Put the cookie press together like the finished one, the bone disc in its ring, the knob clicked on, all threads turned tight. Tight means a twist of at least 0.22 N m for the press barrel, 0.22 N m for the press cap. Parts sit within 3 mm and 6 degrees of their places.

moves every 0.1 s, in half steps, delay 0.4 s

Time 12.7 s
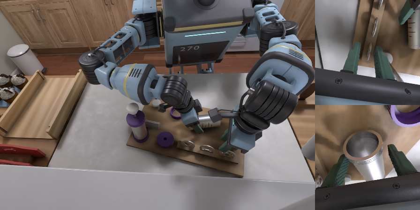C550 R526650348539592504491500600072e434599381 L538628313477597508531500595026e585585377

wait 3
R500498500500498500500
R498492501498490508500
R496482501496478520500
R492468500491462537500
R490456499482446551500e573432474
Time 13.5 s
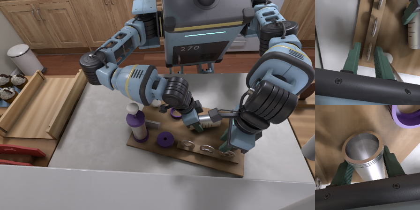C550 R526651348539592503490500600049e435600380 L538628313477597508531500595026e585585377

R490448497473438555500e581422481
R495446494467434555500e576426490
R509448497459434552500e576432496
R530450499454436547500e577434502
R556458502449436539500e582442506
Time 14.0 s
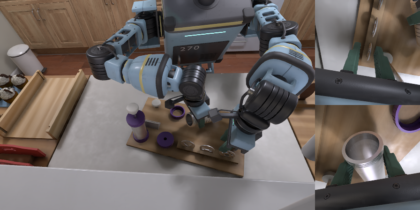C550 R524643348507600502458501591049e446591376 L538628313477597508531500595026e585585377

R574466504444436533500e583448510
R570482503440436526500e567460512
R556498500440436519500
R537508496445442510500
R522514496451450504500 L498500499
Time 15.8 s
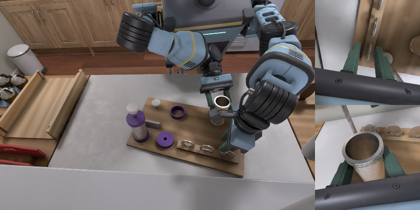C550 R544631347510541409401500490049e477568376 L538628313477597508531500595026e585585377

R500502500
R500508500
R500510500502500501500
R501510498
R501510498
R500510500
R499510502
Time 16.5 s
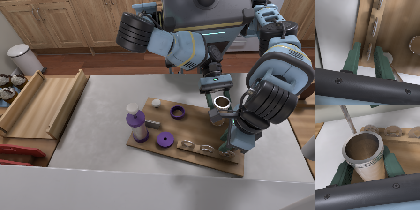C550 R544632346510541409401500490049e477568376 L538628313477597508531500595026e585585377

R499510502
R500500500
hold
hold
hold
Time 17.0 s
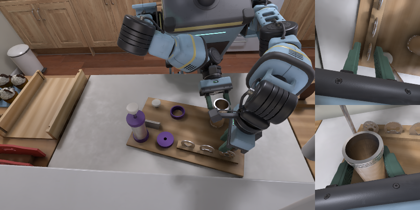C550 R544634346509541409401500490049e477570375 L538628313477597508531500595026e585585377

hold
hold
R500500500500500500523
hold
hold
hold
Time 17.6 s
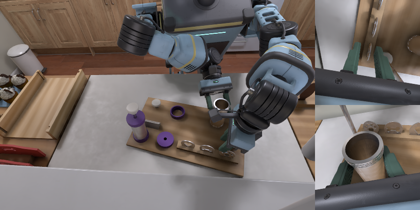C550 R544634346509542410401500490049e477569375 L538628313477597508531500595026e585585377

hold
hold
R499500502
R498494514
R496486528
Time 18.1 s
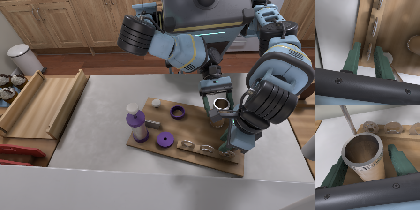C550 R544634346509542410401500490072e477569375 L538628313477597508531500595026e585585377

R495480543
R496476549
R495480543502500501500
R498486529
R498494514
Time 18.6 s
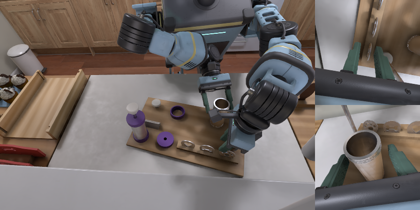C550 R543632350509542410401500490072e477568376 L538628313477597508531500595026e585585377

hold
hold
hold
hold
hold
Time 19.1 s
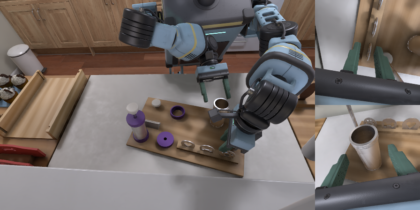C550 R543628358510542410401500490072e479565377 L538628313477597508531500595026e585585377

hold
R502502501
hold
R500500500
hold
R500498500502500499500 L502500499
R501494498513500500500 L514496496
R501488496528500504500 L532490491
R500478494555500506500e431496506 L562480483
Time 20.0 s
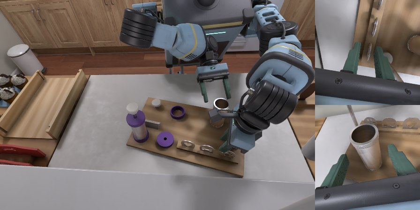C550 R543629358509542410401500490072e479565377 L538628313477597508531500595026e585585377

R502472492573500508500e426520496 L584476479
R503472490571498507500e448528493 L584478492
R502474488561498504500e476520495 L575482508
R502476486557498505500e493512496 L567486520
R503486484556498507500e512522489 L547490539
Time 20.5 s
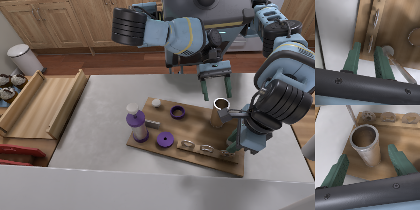C550 R543626358507562422400500491072e470564378 L545626311477597508532500595026e588584377

R503498478556498507500e526528485 L525498556
R503504478549500504500e531520488 L510500555
R501502482535500502500e530510492 L502500542
R501502490520500502500e518510495 L496500526
hold
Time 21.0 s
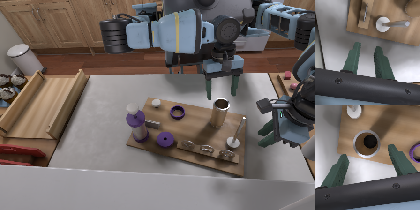C550 R543620354503596471401500490072e464570376 L564622314477597507531500595026e612578377

hold
hold
R500500500500500500500
R498504499
R498514499499500502500
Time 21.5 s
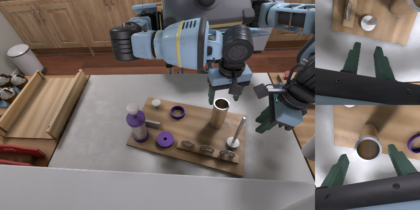C550 R544620351501600500401501490072e470574374 L565622324477597507531500595026e624576381

R498526499
R499538502
R499538502
R500528500
R500516500502500501468
